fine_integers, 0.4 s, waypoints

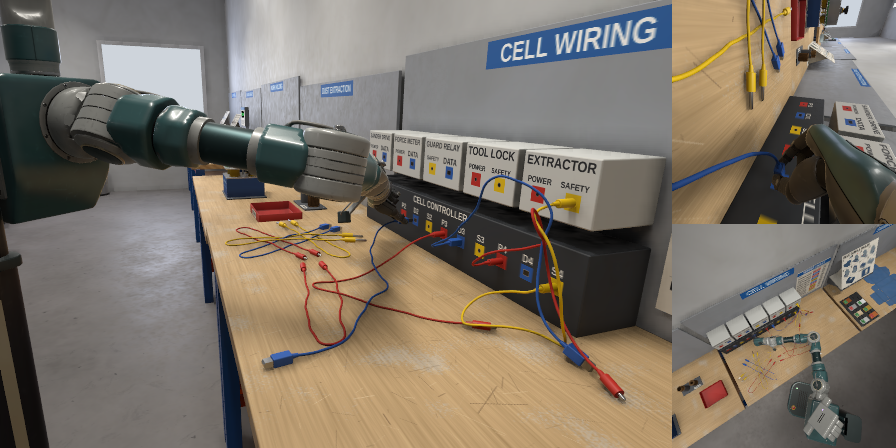R 631 -447 71, 56 -54 -62, 70 72 0, 4, tips 15 33 124, 16 59 125, 6 45 63, -10 43 55, -22 42 51. Base. Camera -406 -773 339, 87 42 -25, 44 -90 1
63119,-44739,7119,8535,21074,-4101,363,1505,3331,12399,1572,5892,12511,645,4495,6251,-1027,4316,5547,-2178,4150,5065,0,0,0

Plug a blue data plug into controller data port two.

63564,-45285,6920,8519,21127,-4064,0,1656,4744,11924,1789,4555,12014,641,4495,6264,-1016,4325,5571,-2105,4072,5129,-9,-10,0
